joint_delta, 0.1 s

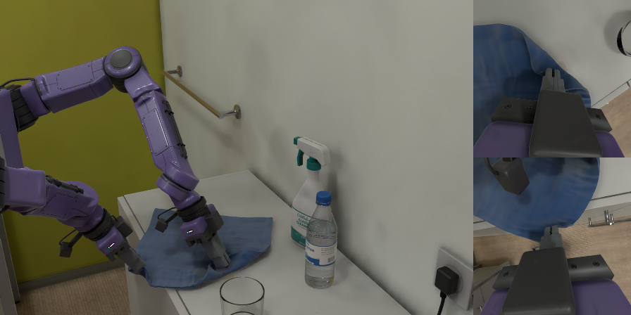R joints 110 12 57 116 42 55 -107, 431 63 33, 43 31 -85, 58 -81 0, 2. L joints 112 24 44 94 67 44 -123, 611 118 24, 47 -8 -88, -17 -99 0, 3. Torso joints 758. Camera 851 -868 725, -18 90 -40, 98 20 -1

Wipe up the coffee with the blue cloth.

R496463514493497522519498 L529559468575457488529497
